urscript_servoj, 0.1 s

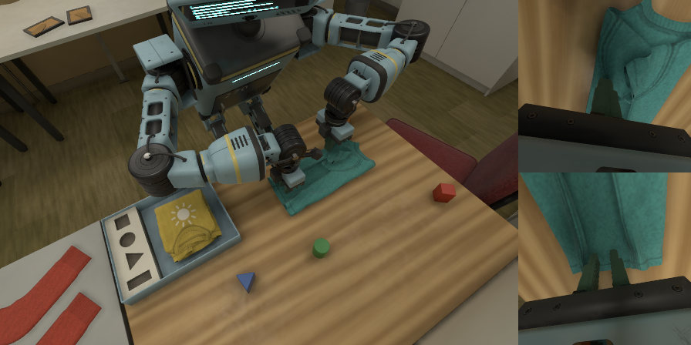R joints 126 29 -91 106 91 -89 -11, 485 -92 776, -3 1 -100, 100 -3 -3, 18. L joints 130 33 -93 117 94 -88 -7, 446 104 796, -1 0 -100, 100 -1 -1, 0. Torso joints 255. Base. Camera 813 -335 1456, -51 25 -83, 52 85 -6
servoj([2.1979, 0.5047, -1.5881, 1.8548, 1.5942, -1.5543, -0.1903]) # right
rq_move(213) # right
servoj([2.2767, 0.5696, -1.6148, 2.0334, 1.6354, -1.5420, -0.1232]) # left
rq_move(255) # left
set_torso([0.255])
set_base([0.000, 0.000, 0.0000])

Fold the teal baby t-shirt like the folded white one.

servoj([2.2057, 0.4945, -1.5958, 1.8241, 1.5740, -1.5465, -0.2106]) # right
servoj([2.2575, 0.5620, -1.6265, 2.0263, 1.6098, -1.5286, -0.1230]) # left
rq_move(254) # left
